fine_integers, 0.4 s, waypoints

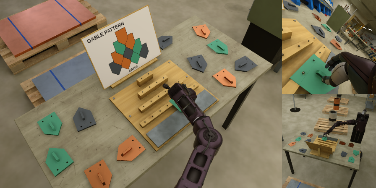R 431 -646 68, 2 -1 -100, -2 -100 1, 22, tips 12 22 105, 20 57 106, 5 57 105, -8 34 55, -18 33 47. Base. Camera 45 -63 1055, 46 -36 -81, -63 -77 -2
43072,-64602,6792,31274,-297,240,2208,1235,2210,10489,2009,5664,10561,535,5694,10526,-829,3377,5483,-1838,3333,4739,0,0,0

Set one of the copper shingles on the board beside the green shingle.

43031,-58259,10349,31030,4106,295,2435,1240,2093,10485,2009,5762,10562,533,5849,10526,-834,3378,5462,-1792,3329,4899,2,8,0
